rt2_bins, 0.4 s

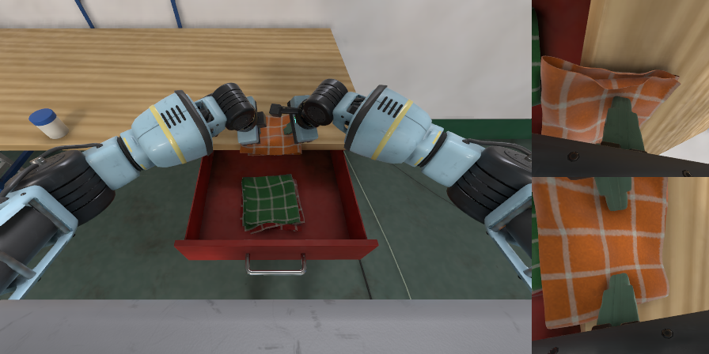R 683 -67 818, 49 28 -83, 82 18 54, 0. L 682 27 819, 54 -19 -82, 84 10 53, 0. Base. Head 0 55. Camera 194 0 1275, 57 0 -82, 0 -100 0

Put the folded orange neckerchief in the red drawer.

0 123 128 128 128 128 128 255 123 128 127 128 128 128 254 128 128 128 128 128
